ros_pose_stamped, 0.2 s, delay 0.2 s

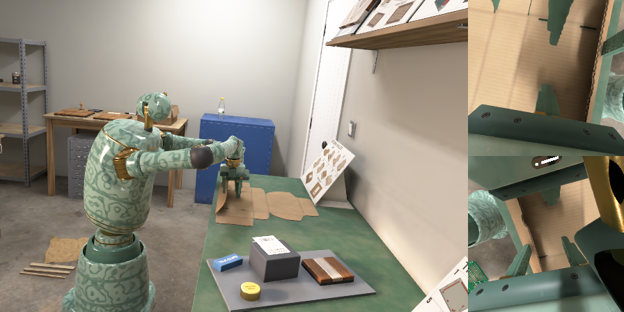R 550 -61 65, 6 -2 -100, 100 0 6, 61. L 583 16 18, 12 -40 -91, -99 0 -13, 0. Base. Camera 517 -1663 632, 2 97 -24, 100 1 10
right_pose: {position: {x: 0.5500, y: -0.0613, z: 0.0649}, orientation: {x: 0.707, y: 0.706, z: 0.014, w: 0.028}}
right_gripper: {position: 0.0608}
left_pose: {position: {x: 0.5832, y: 0.0164, z: 0.0176}, orientation: {x: 0.681, y: -0.701, z: 0.187, w: 0.099}}
left_gripper: {position: 0.0000}
base: {forward: 0.0000, left: 0.0000, turn_left: 0.000}

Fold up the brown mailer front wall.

right_pose: {position: {x: 0.5175, y: -0.0986, z: 0.1032}, orientation: {x: 0.713, y: 0.700, z: 0.016, w: 0.031}}
right_gripper: {position: 0.0600}
left_pose: {position: {x: 0.5828, y: 0.0128, z: 0.0001}, orientation: {x: 0.682, y: -0.703, z: 0.172, w: 0.103}}
base: {forward: 0.0000, left: 0.0001, turn_left: 0.000}
